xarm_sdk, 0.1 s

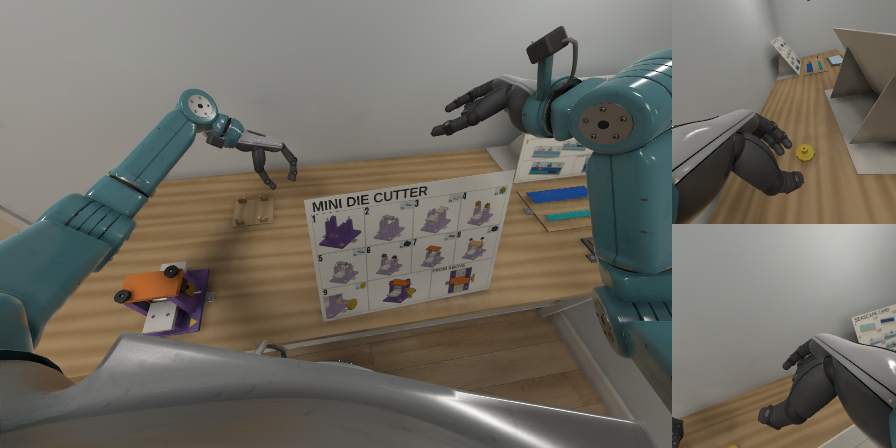R 522 -120 1221, 27 71 -64, 93 -36 0, 44, tips 15 6 124, 15 87 125, 6 44 74. L 526 211 1021, -30 -30 -91, -71 71 0, 37, tips 15 -21 124, 24 -73 125, 6 -73 125. Base. Camera 112 10 1454, 57 9 -82, 15 -99 0
right.set_servo_cartesian([522.4, -120.5, 1221.0, -179.7, -49.8, 68.6])
right.set_gripper_position(392)
right.move_thumb(15.1, 6.3, 124.5)
right.move_index(14.8, 87.3, 125.5)
right.move_middle(6.1, 43.8, 74.5)
left.set_servo_cartesian([526.3, 210.7, 1021.5, 179.9, -25.0, -135.0])
left.set_gripper_position(325)
left.move_thumb(15.5, -21.0, 124.2)
left.move_index(23.8, -72.7, 125.0)
left.move_middle(6.0, -72.9, 124.7)
base.move(0.0, 0.0, 0.0)

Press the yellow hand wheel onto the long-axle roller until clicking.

right.set_servo_cartesian([520.2, -119.8, 1222.1, -179.9, -49.8, 68.7])
right.set_gripper_position(394)
right.move_index(14.8, 87.8, 125.5)
right.move_middle(6.1, 44.0, 74.9)
left.set_servo_cartesian([524.7, 211.4, 1022.0, 180.1, -25.0, -135.0])
left.set_gripper_position(324)
left.move_thumb(15.4, -21.2, 124.2)
left.move_index(23.8, -72.7, 125.1)
left.move_middle(6.0, -72.7, 124.7)
base.move(15.7, -5.9, 0.0)
